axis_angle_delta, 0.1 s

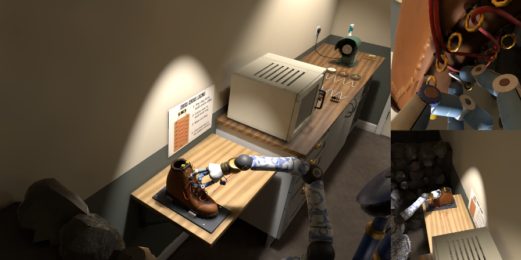R 674 42 972, 78 42 -46, -32 90 28, 20, tips 0 27 100, 12 7 147, -11 7 146. Base. Camera 121 1125 2038, 38 -75 -54, -87 -48 5

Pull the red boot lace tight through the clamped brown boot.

position: 0.1 0.0 0.0; rotation: -0.21 0.62 -0.75 0.1; gripper: 2.0; thumb: 0.0 0.1 0.1; index: -0.1 -0.1 0.0; middle: -0.1 -0.5 0.1
base: 0.0 0.0 0.0
